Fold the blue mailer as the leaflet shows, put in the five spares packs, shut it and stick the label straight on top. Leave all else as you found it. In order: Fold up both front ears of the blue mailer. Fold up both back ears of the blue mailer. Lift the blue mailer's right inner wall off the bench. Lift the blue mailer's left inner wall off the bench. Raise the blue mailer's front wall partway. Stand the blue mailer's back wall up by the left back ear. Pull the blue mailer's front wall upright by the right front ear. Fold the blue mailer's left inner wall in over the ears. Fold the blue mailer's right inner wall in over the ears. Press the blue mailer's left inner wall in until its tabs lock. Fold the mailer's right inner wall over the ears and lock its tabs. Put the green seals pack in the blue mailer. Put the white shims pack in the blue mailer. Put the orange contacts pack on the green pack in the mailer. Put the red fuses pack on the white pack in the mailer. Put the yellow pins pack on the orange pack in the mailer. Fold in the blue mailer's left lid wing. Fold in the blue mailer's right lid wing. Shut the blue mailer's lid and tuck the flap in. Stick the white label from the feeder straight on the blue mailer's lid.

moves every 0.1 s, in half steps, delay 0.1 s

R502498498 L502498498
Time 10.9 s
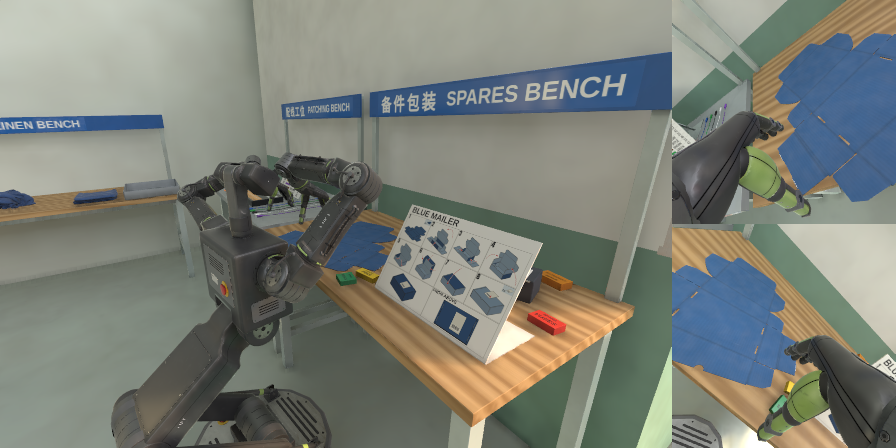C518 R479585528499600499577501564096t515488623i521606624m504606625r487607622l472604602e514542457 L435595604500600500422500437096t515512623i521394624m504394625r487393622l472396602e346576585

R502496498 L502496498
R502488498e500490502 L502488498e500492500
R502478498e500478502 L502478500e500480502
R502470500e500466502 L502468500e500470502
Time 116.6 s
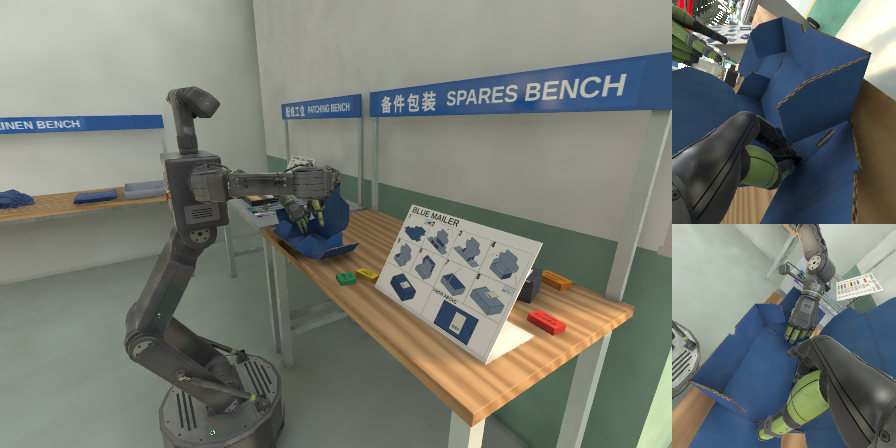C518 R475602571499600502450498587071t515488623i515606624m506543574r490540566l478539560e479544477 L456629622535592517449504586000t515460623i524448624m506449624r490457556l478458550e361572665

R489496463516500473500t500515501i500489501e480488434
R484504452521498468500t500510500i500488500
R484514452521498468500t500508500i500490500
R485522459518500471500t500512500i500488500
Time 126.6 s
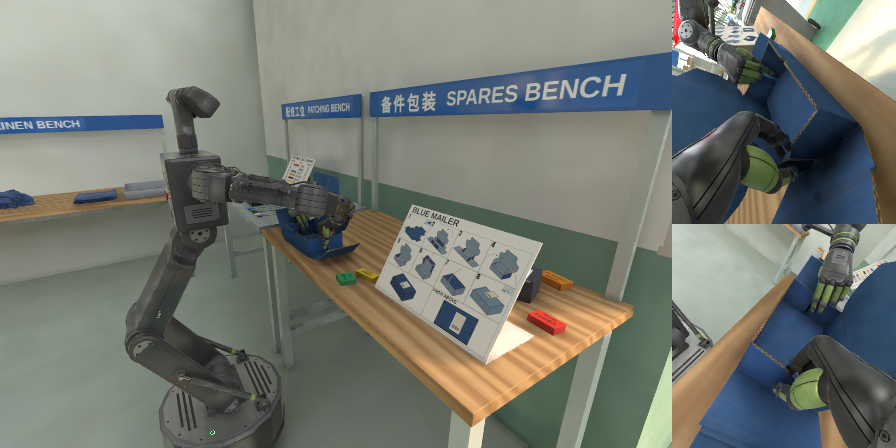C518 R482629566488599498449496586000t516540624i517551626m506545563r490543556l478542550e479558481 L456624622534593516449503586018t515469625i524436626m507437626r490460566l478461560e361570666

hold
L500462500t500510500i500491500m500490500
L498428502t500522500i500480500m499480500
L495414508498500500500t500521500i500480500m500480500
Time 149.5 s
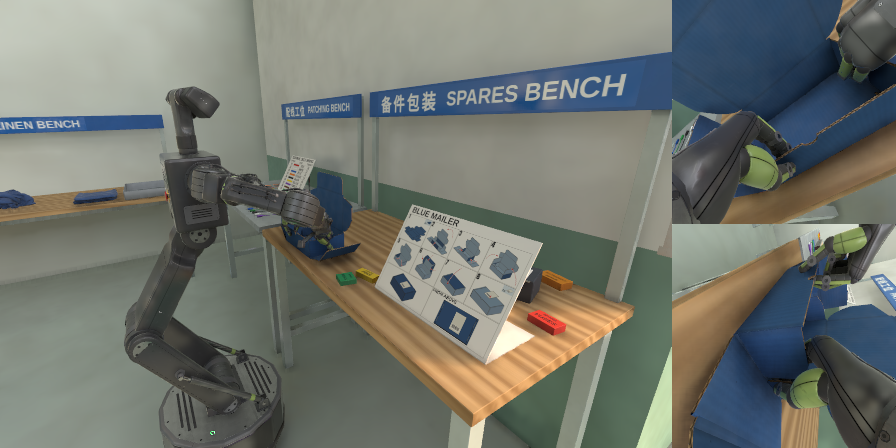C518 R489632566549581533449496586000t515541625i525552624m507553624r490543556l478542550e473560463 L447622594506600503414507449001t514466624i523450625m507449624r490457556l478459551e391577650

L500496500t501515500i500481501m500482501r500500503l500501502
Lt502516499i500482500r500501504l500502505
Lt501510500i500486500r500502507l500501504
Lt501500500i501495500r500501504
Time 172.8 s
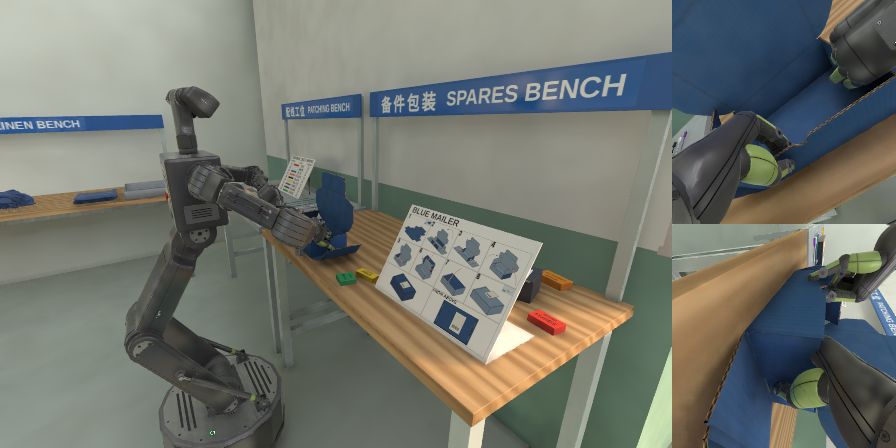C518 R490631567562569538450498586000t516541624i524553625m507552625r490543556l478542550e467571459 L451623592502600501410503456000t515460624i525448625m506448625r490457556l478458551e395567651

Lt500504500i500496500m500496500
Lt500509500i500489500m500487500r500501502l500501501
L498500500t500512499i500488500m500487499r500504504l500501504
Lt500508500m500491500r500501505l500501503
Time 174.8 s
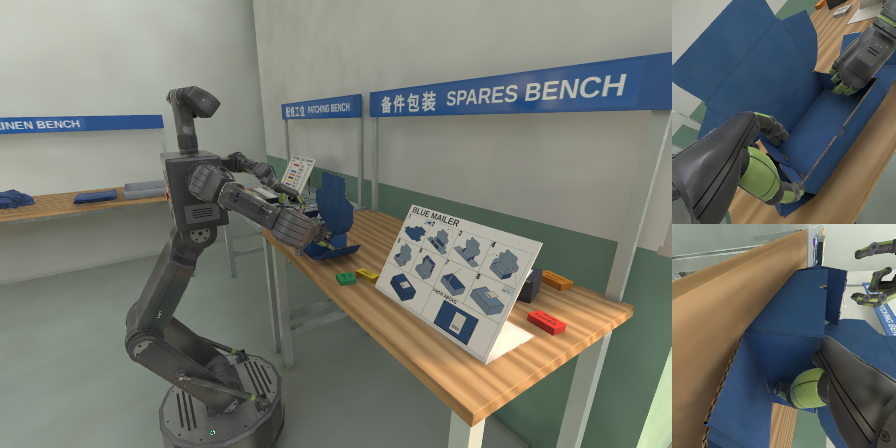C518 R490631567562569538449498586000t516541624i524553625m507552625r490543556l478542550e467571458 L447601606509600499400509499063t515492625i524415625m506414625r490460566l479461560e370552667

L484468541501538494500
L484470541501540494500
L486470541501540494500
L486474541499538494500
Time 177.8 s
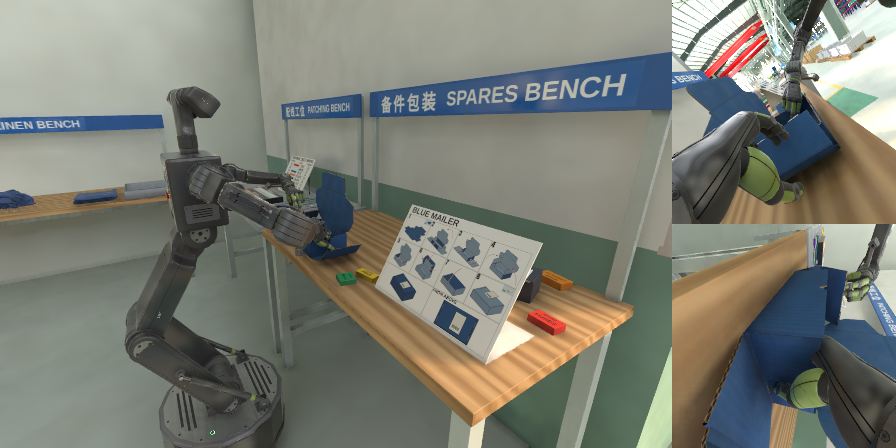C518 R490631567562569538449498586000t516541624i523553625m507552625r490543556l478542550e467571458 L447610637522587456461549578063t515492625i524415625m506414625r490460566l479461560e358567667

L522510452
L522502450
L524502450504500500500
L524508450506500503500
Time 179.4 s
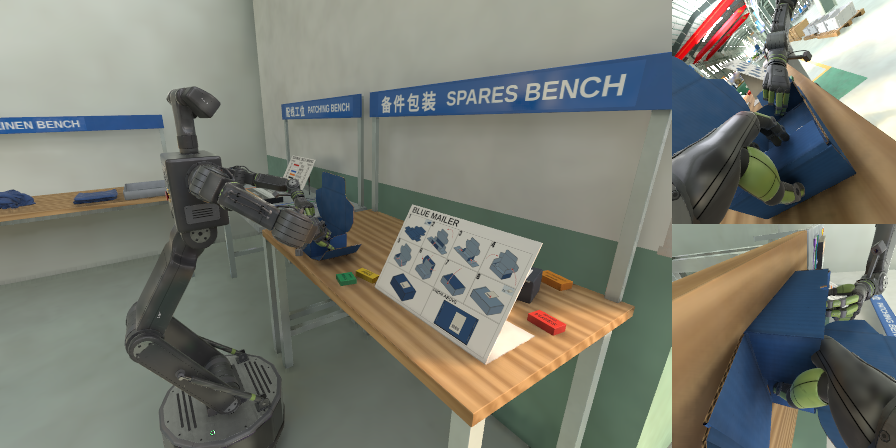C518 R489631567562569538449498586000t515541624i523553625m507552625r490543556l478542550e467571458 L459620614515595474457530585060t515493624i524418625m506417625r490460566l479461560e372568664

L496508500522498500500t500492500i500502500m500503499r500500498l500500499e508470505
L498510500524498498500t500492500i500503500l500500498
L500512500526498498500t500494500i499505500m500504500r500500498
L500514500528498496500t500495500i499506500m500504500r500499498l500499498
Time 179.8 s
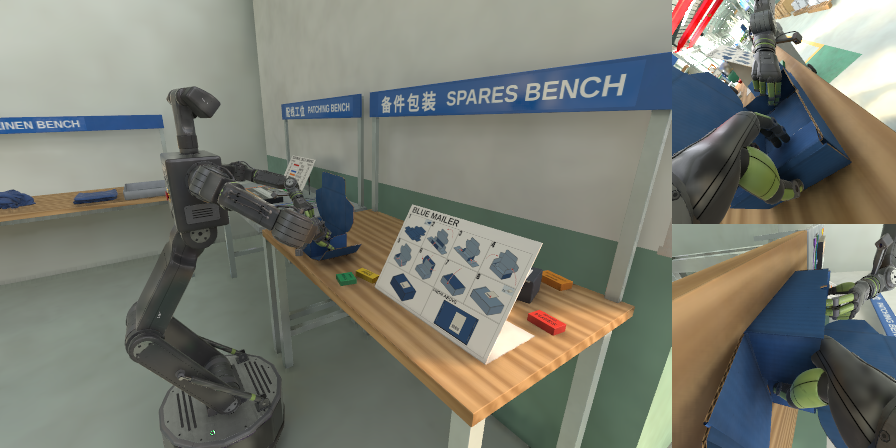C518 R490631567562569538449498586000t515541624i523553625m507552625r490543556l478542550e467571458 L458622615516598490456516588052t515488624i524420625m506420625r490460565l479461559e373562665

L500514500528498496500t500495500i499506500m500504500
L500514502528500498500t500495499m500504500
L502514502528500498500t500494499i500504500m500504500
L500512502528500498500t500494499i500504500m500504500
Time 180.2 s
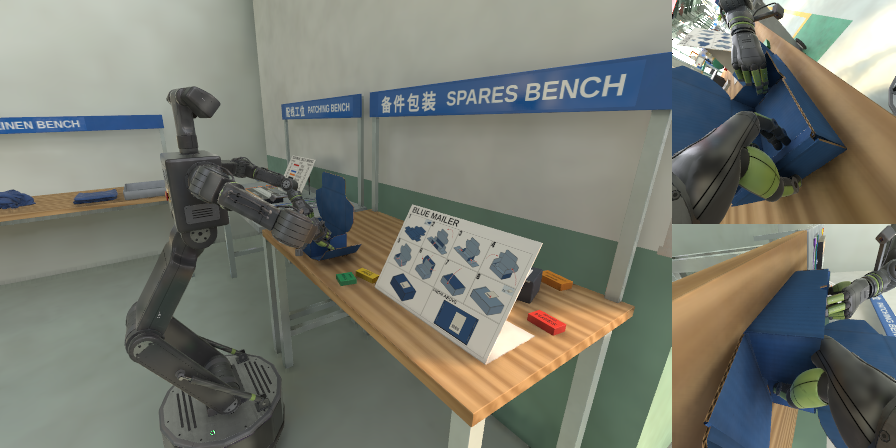C518 R490631567562569538449498586000t515541624i523553625m507552625r490543556l478542550e467571458 L459626616518597513455496589041t516481624i523426625m506425625r490459563l479460557e378556664

L500510502526502498500i500504500m500503500
Ri499491496m497478484 L498510502522502498500t500496500i500505500m500503500
L498510504520502498500t500495499i500505499m500504499
L498510504516502499500t500495499i500505499r500500499l500500499
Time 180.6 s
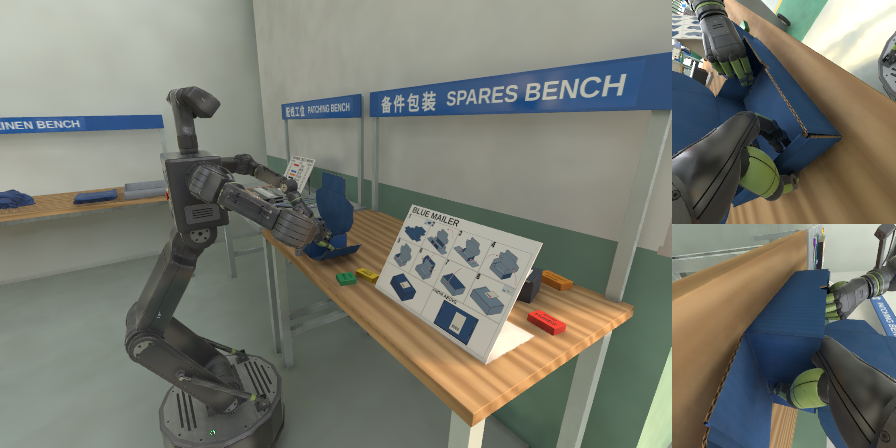C518 R490631567562569538449498586000t515541624i524553625m507552625r490543556l478542550e467571458 L459629617520593530456481588031t516476624i523430625m506429624r490459563l479460557e381553663

L497508506512500501500t500495500m500504500r500500498l500500498
L496506506510500501500t500496500i500503500r500500497
Ri497492497 L496504504508500503500t500495500i500504500m500503500l500500498e510494495
L496504504t500495499i500505499m500504499r499499498e510492495
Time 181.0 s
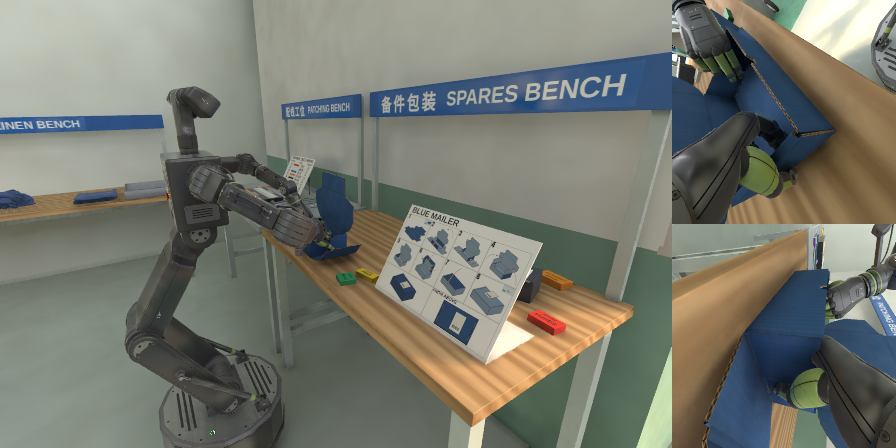C518 R490631567562569538449498586000t515541625i524553624m507552625r490543556l478542550e467571458 L459630619520590538457474586023t516471623i523434625m506433624r490459561l478460555e383553662

L496502504502500502500t500495499i500505499e504496498
L496502504t500495499i499505500m500504500l500499499
L496500504t500495499i499504500m500503500r500500499
L496500504t501493498i499505499m500504499
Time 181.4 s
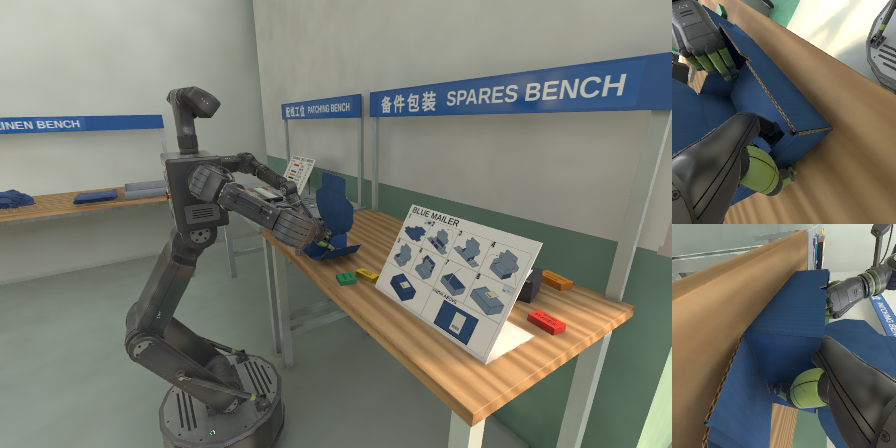C518 R490631567562569538449498586000t515541624i523553625m507552625r490543556l478542550e467571458 L458631619518590540457471586014t516467623i523438625m506438624r490458559l478459554e384552661

Lt501491498i500506499m500504499
L498500504t501491497m500504499
Lt501490497i500506498m500504499r500501500
Lt501488496i499506498m500504499
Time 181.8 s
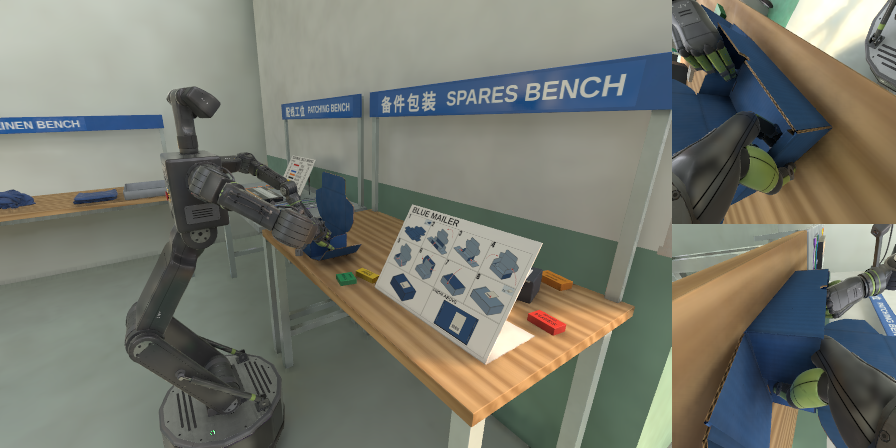C518 R490631567562569538449498586000t515541624i523553625m507552625r490543556l478542550e467571458 L458631619518590540457470586008t516465622i523442625m506443623r490457559l478459553e384552661

Lt501487496i499506498
Lt501486495i499507498m499503499
Lt502484495i499508498m499504499
Lt502483494m499505498
Lt502481494i498509497m500506498
L498500504498500496500t502480493i498511496m500507497r500500499
L498496504487500487500m500508497r500500498l501500499
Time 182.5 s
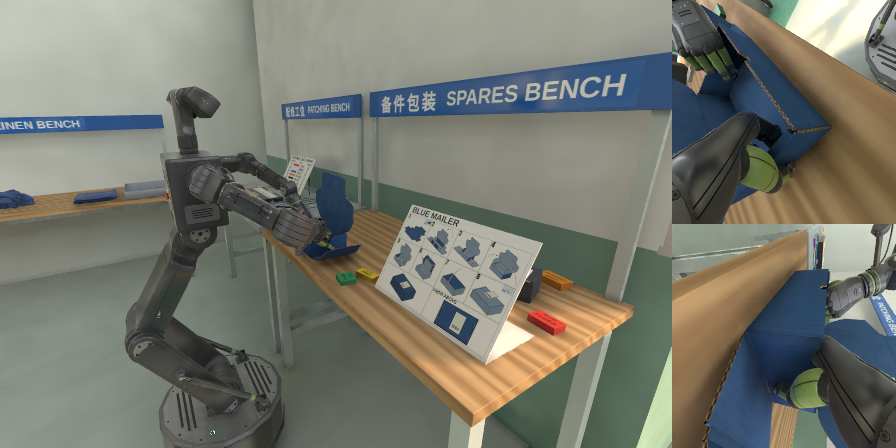C518 R490632567562569538449498586000t515541624i523553625m507552625r490543556l478542550e467571458 L458631619518590540457471586005t516464623i523443625m506444623r490458559l478459553e384552661

L496492506478502478500t501483494i498509497m500506498r500500498l500500498
L495488508474502478500t501485495i499506498m500503499r500500498l500499498
L497484508471500482500t500486495i499502499m499500500r500500498
L499482506471498485500t500486495i500499500m500499500r500501498
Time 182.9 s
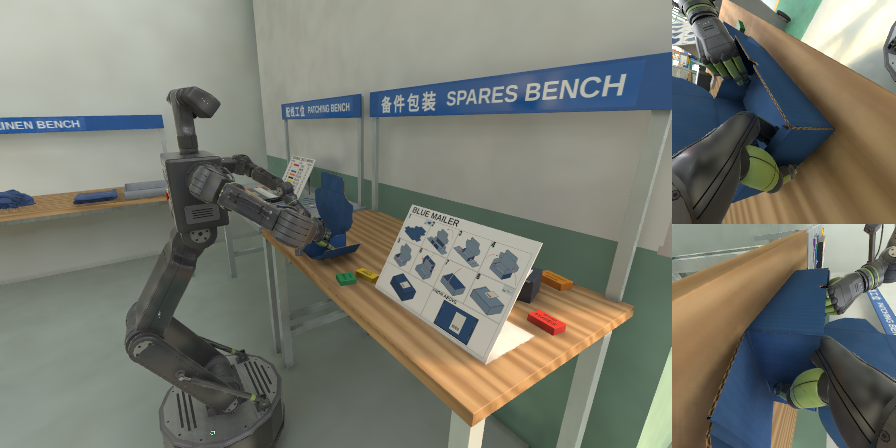C518 R489631567562569538449498586000t515541624i523553625m507552625r490543556l478542550e467571458 L458630619529592528457487589006t517468624i523447624m506448622r489454561l478458551e377554665

L501480506473498486500m500498501r500501499
L500484504481498488500t500484495
Lr500501499
L500492504t500483496
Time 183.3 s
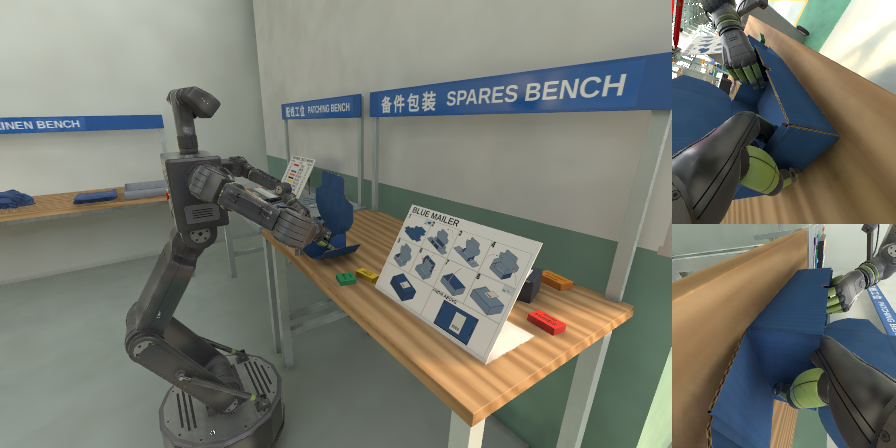C518 R489631567562569537450498587000t515541625i523553625m507552625r490543556l478542550e467571459 L458628619534593516456500590013t516473625i523445624m506445623r489452563l478458551e370556667

hold
Lt500478493m500502499
Lt502467487i499506498m500506497r501503498
L500494504494498497500t503460482i499509497m499509495
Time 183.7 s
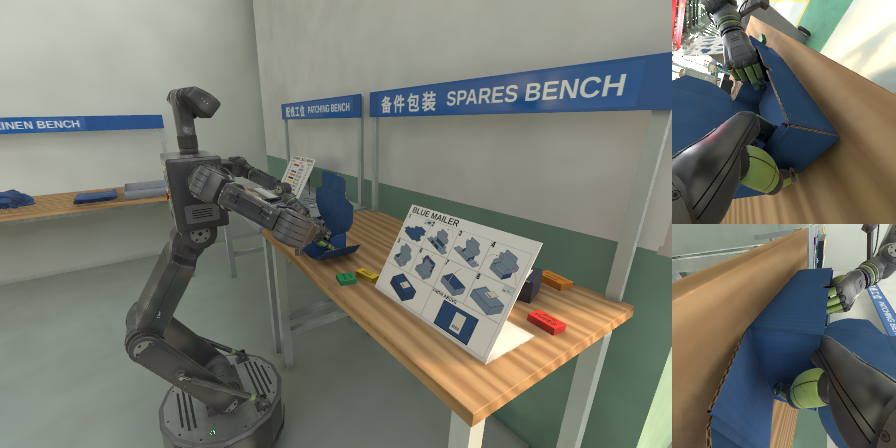C518 R489631567562569537450498587000t515541625i523553625m507552625r490543556l478542550e467571459 L458628619534592516456501590011t516472625i523445624m506446623r489451563l478458551e370557667

hold
Lr500503498
Lt503464484m500504498
Li499503499
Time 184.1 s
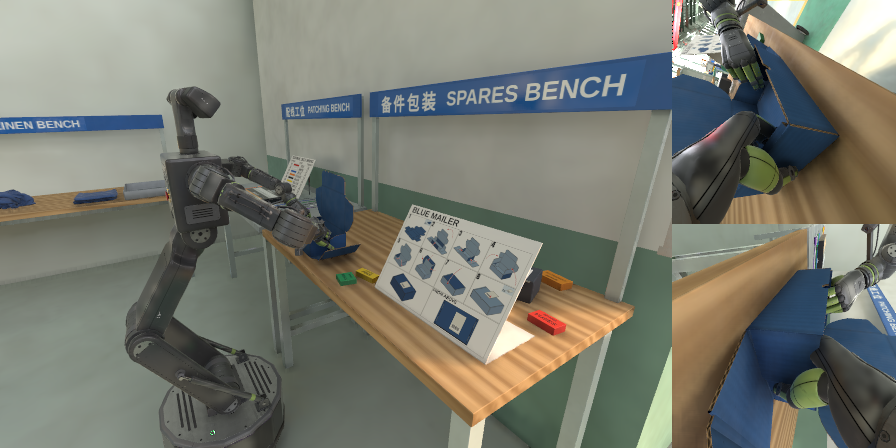C518 R489631567562569537450498587000t515541625i523553625m507552625r490543556l478542550e467571459 L458628619534593517456499590005t516470624i523450623m505450621r489450564l478458551e371556666

Lt503463483
hold
L500492500490498497500t502466485i500502499m500503498
Ri499493497m498477483 L498492500483498511500t502469487i500501499m500502499
L496490498478498524500t501471488i500499500m500501500
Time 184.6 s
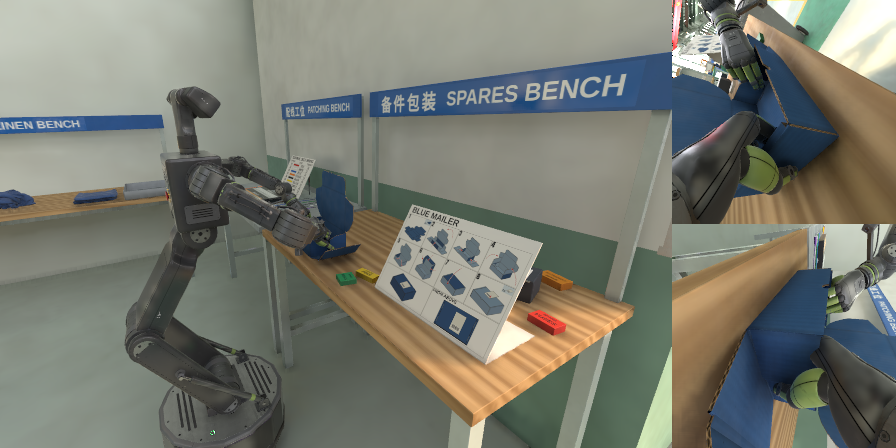C518 R489631567562569537450498587000t515540625i523553625m506552625r490543556l478542550e467571459 L458628619530594515456499590005t514470624i523449623m505450621r489450564l478458551e371557666

L496490496473498530500t502472489m501500500
L496492496473498530500t504473490i500499501
L496498496478498524500m500499500e517510491
L498502498483498515500t507473491
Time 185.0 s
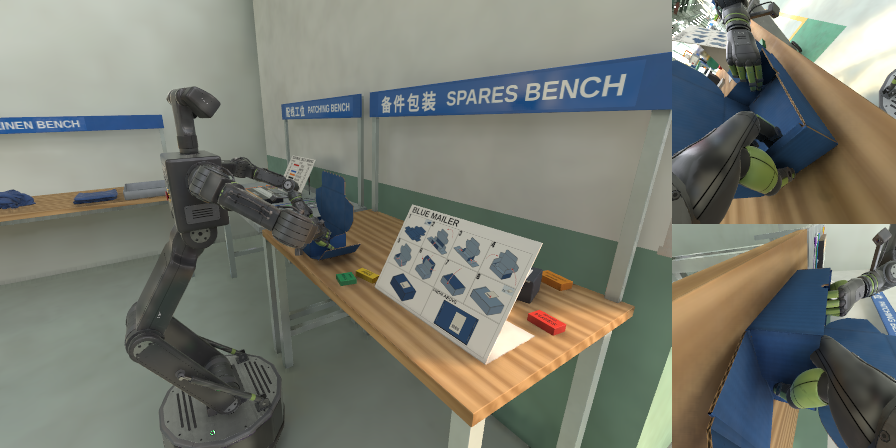C518 R489632567562569537450498587000t515540625i523553624m506552624r490543556l478542550e467571459 L456628618510599504457500590008t510471624i523447624m506448622r489451563l478458550e376558664

L500506498485496511500t508474491
L498510498487496509500
Ri499494498m498478484 Lt509473491
Li500500499
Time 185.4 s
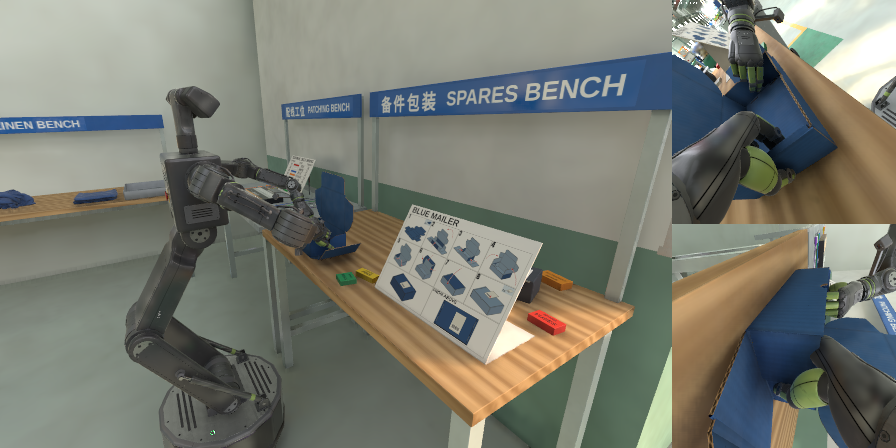C518 R489631567562569537450498587000t515540625i523553625m506552625r490543556l478542550e467571459 L456628618506600501457502590009t510472625i523447624m506447622r489451563l479457549e378559663

Lt510473491i500499500m500503499
L498510500492496505500
Li499505498m500501500
hold
L498512500t511473491
L498518500i500502499
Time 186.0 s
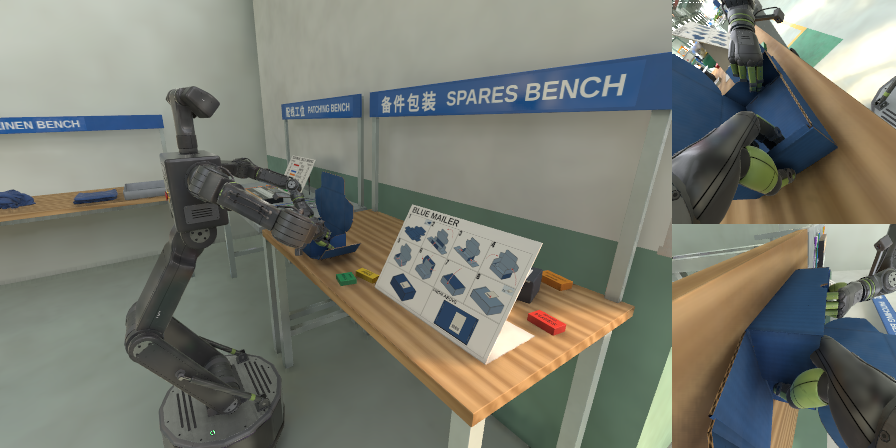C518 R489631567562569537450498587000t515540625i523553625m507552625r490543556l478542550e467571459 L456628618506600501456501590008t511472625i522449623m506448622r489452562l479457549e378558663

L498524500m500502498
L496526500t506474492i499503499m500502499
L496526500
hold
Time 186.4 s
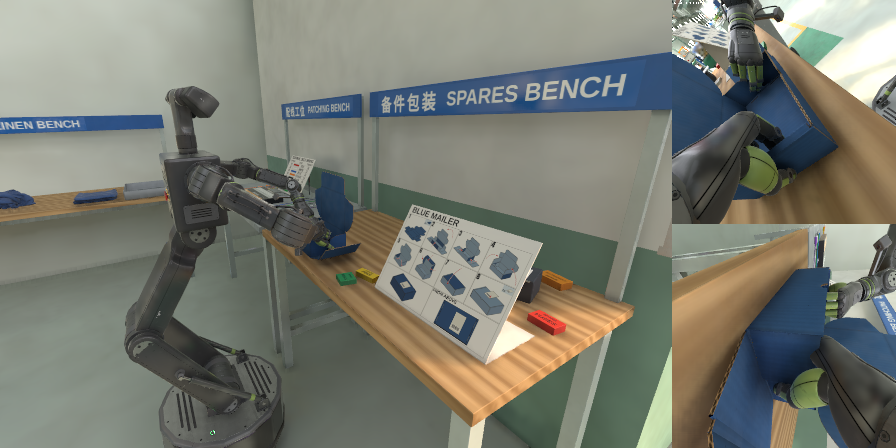C518 R489631567562569537450498587000t515540625i523553625m507552625r490543556l478542550e467571459 L457629618507600502456501590007t511472625i522450623m506449621r489452562l479457549e378559663

Li500502499
hold
hold
L496532500r500502499
L496538500
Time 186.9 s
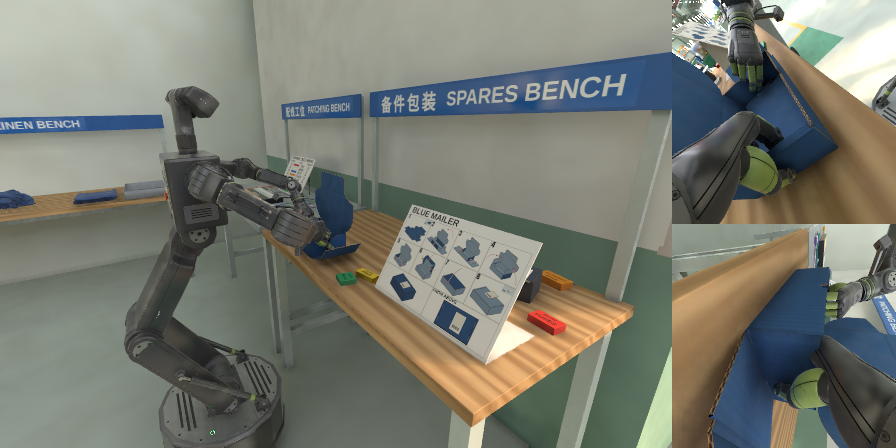C518 R489631567562569537450498587000t515540625i523553625m507552625r490543556l478542550e467571459 L457629618507600502456501590007t511472625i522451622m506450621r489452562l479457548e378559663

hold
hold
hold
R502500496t502518493i499497499m498488493 L494528501t507465486i499505497m500504497
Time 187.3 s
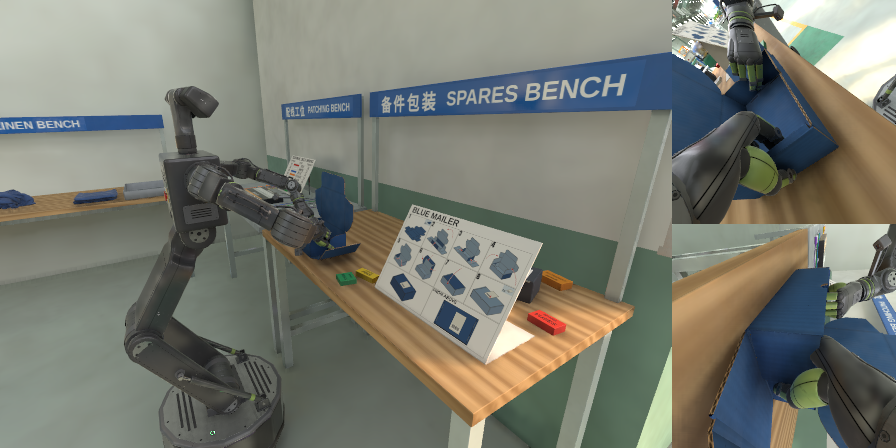C518 R489631567562569537450498587000t515540625i523553625m507552625r490543556l478542550e467571459 L457629618507600502456501590007t511472625i522451622m506450621r489452562l478457548e378559663

R502494496t501500500i500499500m500499500 L494522501t507463485i499506497m500505497
R502492496t500498500i500502500m501502500 L496518500t508463484i499506497
R502494496t501497500i500504500m504504500 L496514500
Rt500490499i500510500m501510499r500499502l500499501
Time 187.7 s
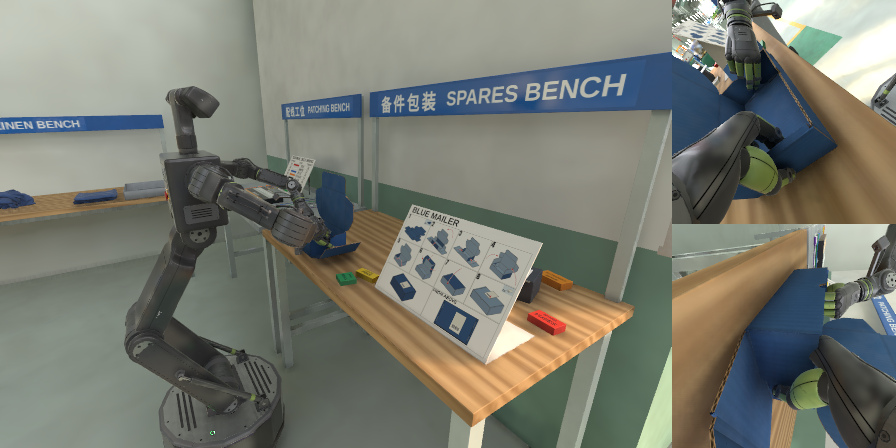C518 R489630567562569537450498587002t515537625i523555625m506555625r490543556l478542550e467570458 L457629618506600502456501590004t511471624i522452622m506452620r489452562l478457548e378559663

R502496496t500477499i500520501m501522500r500497503l501498505
R500468496t500472499i500525501m500526500r500498506l500499504
R498438498i500521500m500521500r500499504l501498504
R500422500t500490500i500513499m500511500l500499504 Lt507466485i498507496
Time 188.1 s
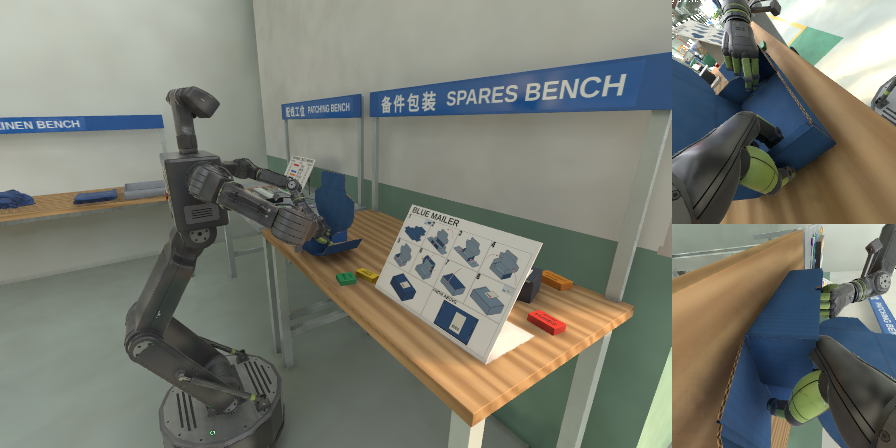C518 R490625566563568538450498586048t515514624i523577626m507578625r490540560l478540554e467569457 L457629618506600501456501590003t512469624i523450622m506451621r489452562l478457549e378559663

R498422498r500500502l501499504 Lt506467486i498509496m499505497
R503438486499498508500i500502500r500500502 Lr500501499
R508452473498496518500r500500502
R515462465498496522500r500500502l500500501
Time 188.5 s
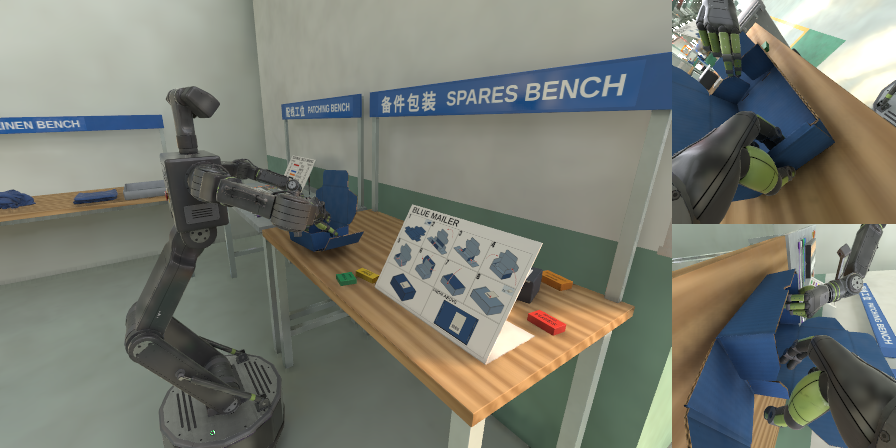C518 R490611565560571538449496586062t515508624i524586625m507585625r490540563l479539559e468559455 L457629618505600499455503589003t512469624i523450622m506451620r489453561l478457549e378560663

R517470465498498524500r500500502
R515476465498498524500r500500502
R513478463498496526500
R518476455497494530500
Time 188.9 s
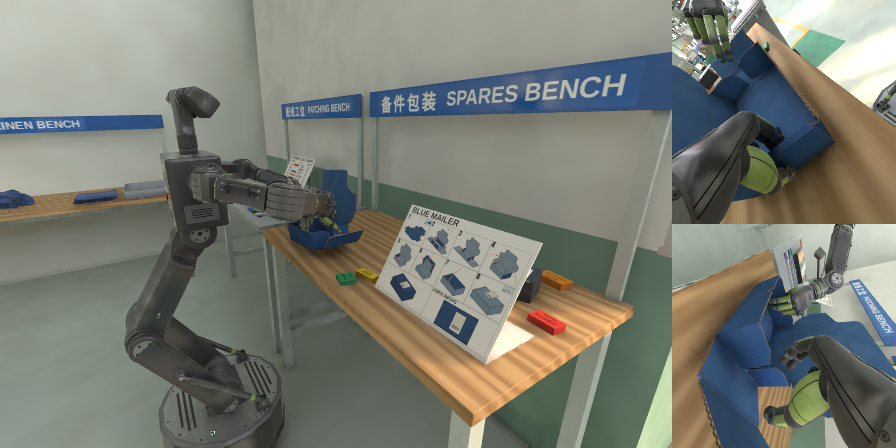C518 R493606557546580538449489585062t515508624i524585625m507585625r490540565l478539559e466550450 L457629618505600499455503589003t512469624i523450622m506451620r489453561l478457549e378560663

R521476448499494536500
R523478444499494540500
R525484442497494540500
R525488442497494538500
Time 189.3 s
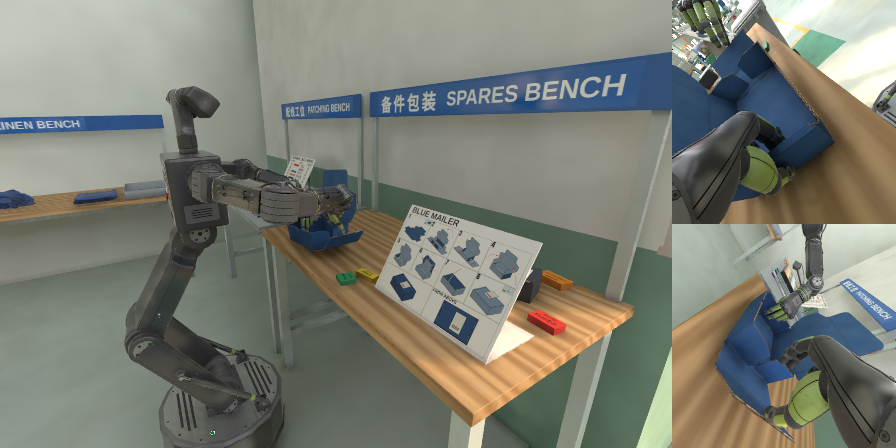C518 R498601544518591538451475583062t515508624i524585625m507585625r490540566l478539559e463551446 L457629618505600499455503589003t512469624i523450622m506451620r489453561l478457549e378560663

R525494442497494538500
R525500442497494540500
R525504446497494538500
R520506458495496530500
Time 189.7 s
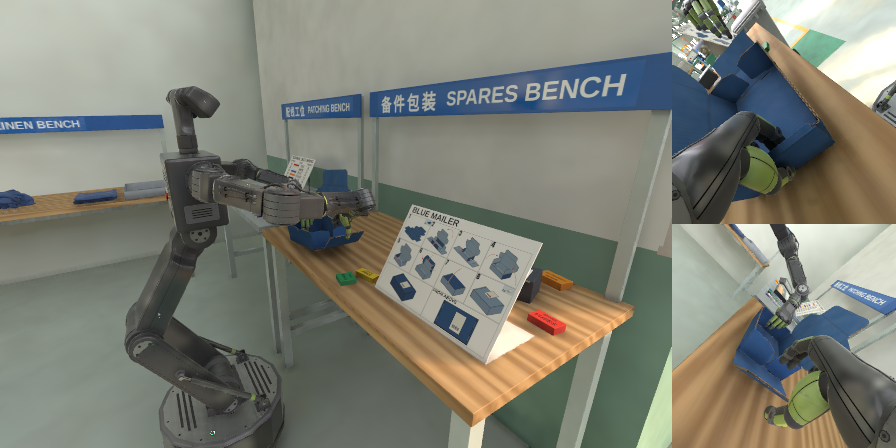C518 R503601531491592537456462582062t515508624i524585625m507585625r490540566l478539559e465553449 L457629618505600499455503589003t512469624i523450622m506451620r489453561l478457549e378560663

R513506469496496522500
R505502484497498512500
R501500494 Lt506468487i498510495r500501499
hold
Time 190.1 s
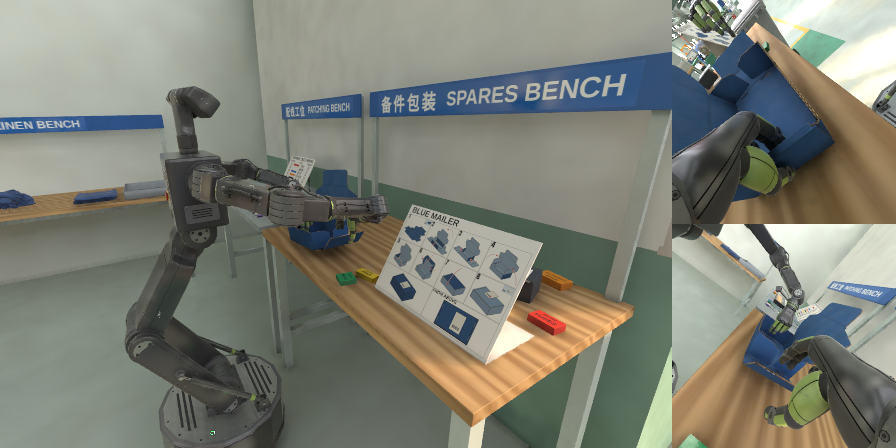C518 R504602526480591536459459582062t515508624i524585625m507585625r490540566l478539559e466554451 L457629618505600499455503589003t512469624i523450622m506451620r489453561l478457549e378560663

hold
R498498502500500500500
hold
L494514496500502504500
L495514494503502506500
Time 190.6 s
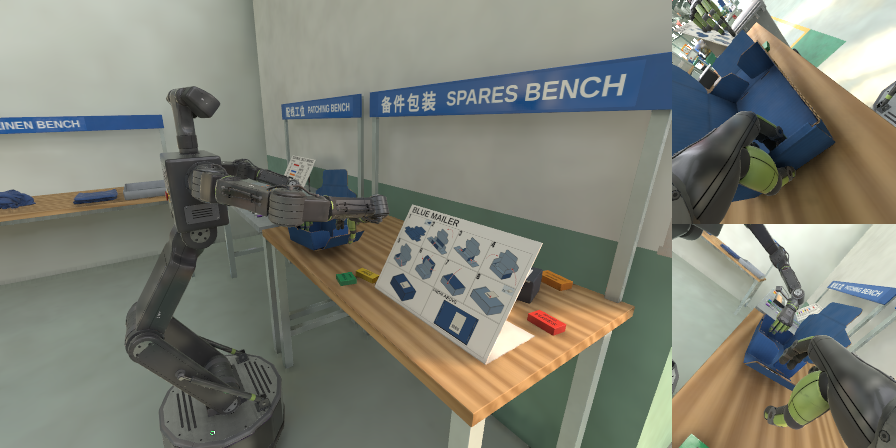C518 R504602526480591536459459582062t515508624i524585625m507585625r490540566l478539559e466554451 L457629618505600500455502589003t512469624i524451622m506451620r489454560l478457550e378560663

L495514492507500509500
L495514492509500509500
L495514492509502509500
L495514494505502506500
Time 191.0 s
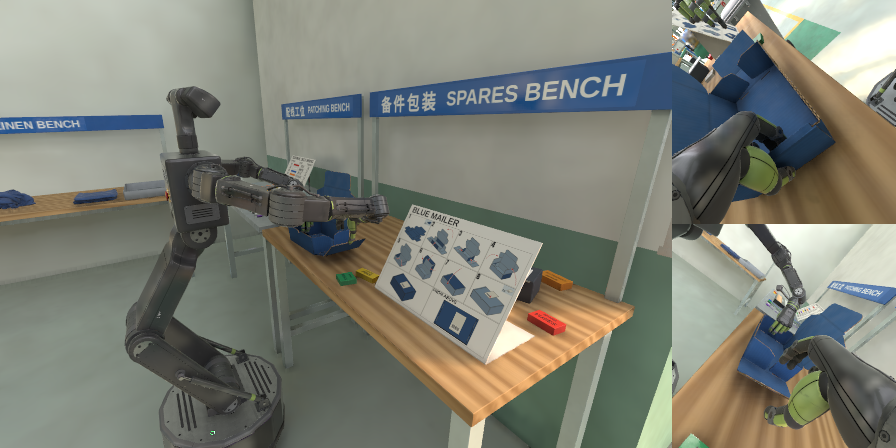C518 R504602526480591536459459582062t515508624i524585625m507585625r490540566l478539559e466554451 L457629618500600508455493589003t512470624i524451622m506451620r489454560l478458550e382557662

L494514496502500504500i496510495m500503499r500501499
L492514495500500504500
R498498502
hold
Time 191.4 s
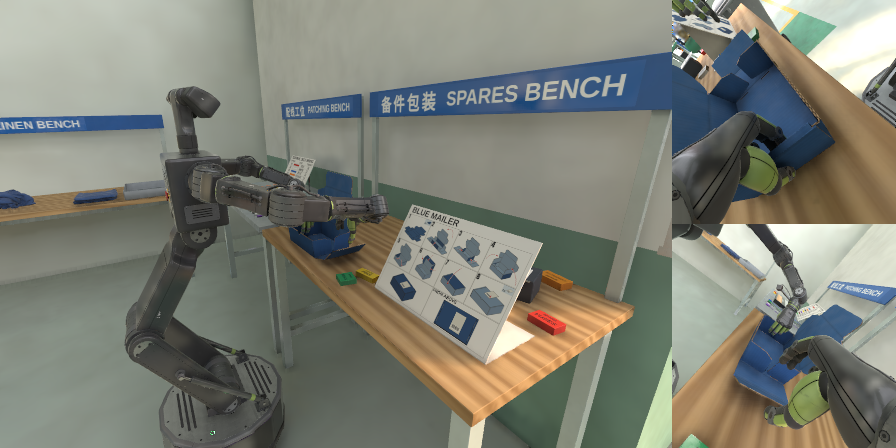C518 R504602526480591536459459582062t515508624i524585625m507585625r490540566l478539559e466554451 L457629617499599511455490589003t512469624i524451622m506451620r489454560l478458550e383556661

hold
R519528486498498498500
R538556473494496496500
R547570466494494496500
R543568472494494496500e522544552
